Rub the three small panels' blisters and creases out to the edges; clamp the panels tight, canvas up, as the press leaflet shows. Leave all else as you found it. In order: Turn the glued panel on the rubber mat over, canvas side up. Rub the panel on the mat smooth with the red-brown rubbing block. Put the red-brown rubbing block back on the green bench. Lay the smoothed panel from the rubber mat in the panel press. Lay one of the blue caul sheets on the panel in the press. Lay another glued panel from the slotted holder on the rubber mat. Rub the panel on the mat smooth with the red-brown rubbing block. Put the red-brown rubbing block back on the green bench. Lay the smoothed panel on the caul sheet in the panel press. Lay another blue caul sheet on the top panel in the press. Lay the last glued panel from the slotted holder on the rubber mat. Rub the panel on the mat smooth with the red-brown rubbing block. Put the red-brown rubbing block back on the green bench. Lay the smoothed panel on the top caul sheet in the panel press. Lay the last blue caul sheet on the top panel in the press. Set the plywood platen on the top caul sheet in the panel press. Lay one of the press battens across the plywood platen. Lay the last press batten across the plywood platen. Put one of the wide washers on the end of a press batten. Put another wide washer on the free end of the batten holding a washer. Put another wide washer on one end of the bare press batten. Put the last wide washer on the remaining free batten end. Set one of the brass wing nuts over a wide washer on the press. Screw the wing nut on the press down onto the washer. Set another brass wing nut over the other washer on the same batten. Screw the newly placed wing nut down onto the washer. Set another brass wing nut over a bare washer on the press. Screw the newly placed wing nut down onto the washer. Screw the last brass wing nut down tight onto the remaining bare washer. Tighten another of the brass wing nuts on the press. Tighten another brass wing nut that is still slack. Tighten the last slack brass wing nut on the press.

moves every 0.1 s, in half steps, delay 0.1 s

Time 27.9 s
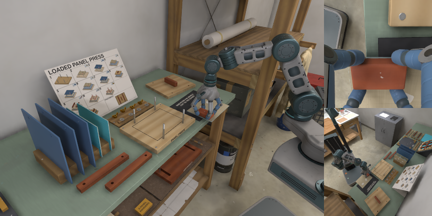C533 R560658492500600500490500599062t500460656i540500657m500541657r459500657e626567474

R554504578
R535510552e523508522
R516518523
R510514510
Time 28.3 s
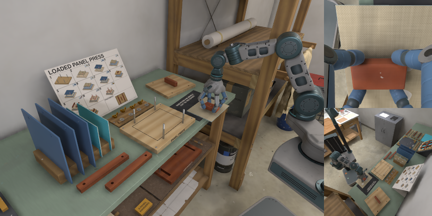C533 R569659506500600500490501599062t500460656i540500657m500541657r459500657e631568479

R515510516
R527510532
R538510544
R542510548
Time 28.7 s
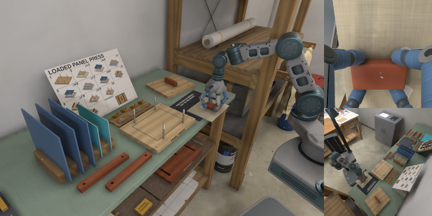C533 R572660510500600500489500599062t500460656i540500657m500540657r459500657e633568481

R542508548
R542508548
R540508545
R527496532
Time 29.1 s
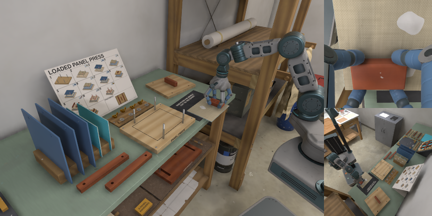C533 R579660518500600500489500599062t500460656i540500657m500540657r459500657e637568483

R508486514
R469486491
R434494471
R416502463
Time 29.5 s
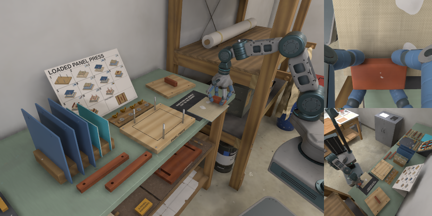C533 R579658521500600500490500599062t500460656i540500657m500541657r459500657e634568484

R419506466
R448512477
R479518489t500521492i466499485m499465484r535499484
R493512490
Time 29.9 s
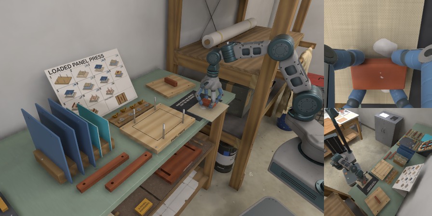C533 R565660515501600500490500599062t500460656i540500656m500540657r459500657e625571483

R488510481
R476510468t500521493i466499485m499465484r535499484
R467510459i466499485m499465484r535499484
R463510455i466499485m499465484r535499484
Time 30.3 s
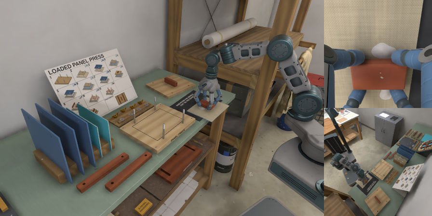C533 R562660511500600500491500600062t500460656i540500656m500541657r459500657e623571481

R462510453i466499485m499465484r535499484
R465510454i466499485m499465484r535499484e476510486
R465510454i466499485m499465484r535499484e479512487
R465510454i466499485m499465484r535499484
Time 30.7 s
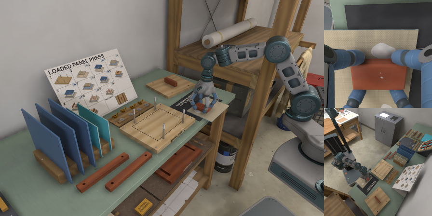C533 R555660502500600501491499600062t500460656i540500656m500541657r459500657e618572477

R465508456i466499485m499465484r535499484
R476498468i466499485m499465484r535499484
R488486484i466499485m498465484r535499484
Ri466499485m498465484r535499484
